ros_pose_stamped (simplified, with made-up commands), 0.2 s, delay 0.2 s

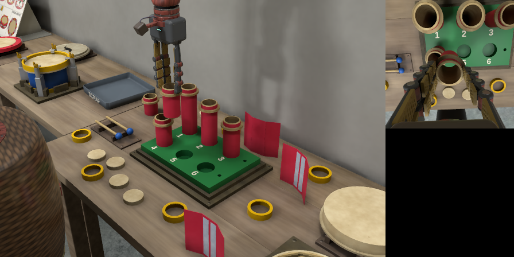R 562 68 247, 0 0 -100, 14 -99 0, 46. Base. Camera 12 -890 732, 47 73 -50, 83 -55 -2
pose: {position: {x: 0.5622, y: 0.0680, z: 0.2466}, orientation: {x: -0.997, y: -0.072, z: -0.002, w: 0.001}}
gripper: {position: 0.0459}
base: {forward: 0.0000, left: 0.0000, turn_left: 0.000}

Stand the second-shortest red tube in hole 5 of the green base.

pose: {position: {x: 0.5661, y: 0.0204, z: 0.1700}, orientation: {x: -0.997, y: -0.072, z: -0.002, w: -0.003}}
gripper: {position: 0.0412}
base: {forward: -0.0001, left: 0.0000, turn_left: 0.000}
